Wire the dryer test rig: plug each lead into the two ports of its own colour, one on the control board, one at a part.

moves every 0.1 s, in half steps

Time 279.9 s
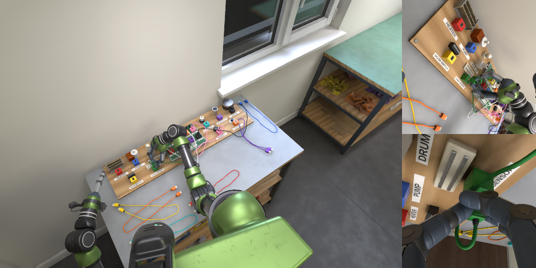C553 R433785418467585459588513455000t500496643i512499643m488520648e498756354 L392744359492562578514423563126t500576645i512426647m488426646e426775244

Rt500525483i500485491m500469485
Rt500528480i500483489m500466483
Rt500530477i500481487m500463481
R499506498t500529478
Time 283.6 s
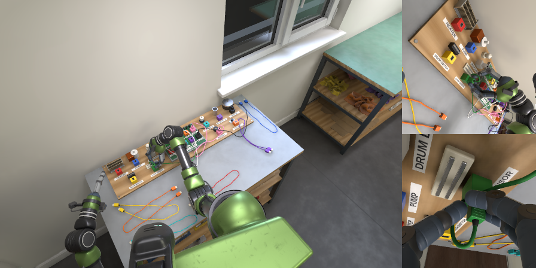C553 R432787418474589463589507455011t500486644i512506643m488521647e497756354 L392744359492562578514423563126t500576645i512426647m488426646e426775244

Rt500481504i500519505
R503504496t500487502i500520505
Ri500521505m500497499
Ri500522506m500496499
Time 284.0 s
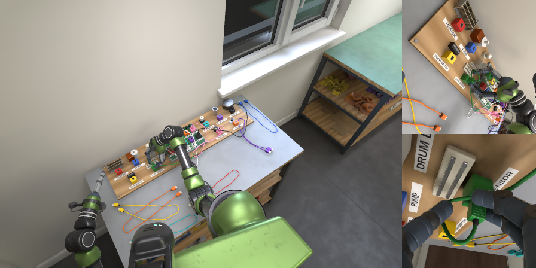C553 R432787418474589463589507455024t500475646i512512643m488522647e497756353 L392744359492562578513423563126t500576645i512426647m488426646e426775244

R503504496t500502499i500508504
Rt500508497i500502502m500493498
R505502496t500513496i500497501m500489497
R505502496t500513496i500497500m500489496
R504500494t500508498m500491497
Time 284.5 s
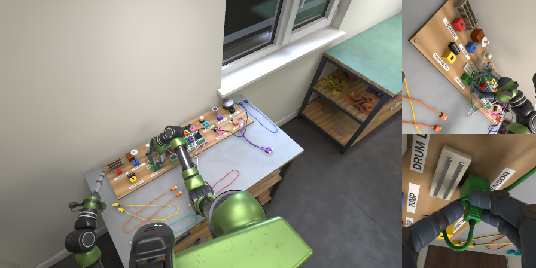C553 R433787418474589463589507455008t500488642i512508643m488517646e497756353 L392744359492562578514423563126t500576645i512426647m488426646e426775244

R502498495t500501500i500501501m500493498
R502496495t500490504i500515505m500503501
R501494493t500488504i500518505m500505501
R503494492i500520505
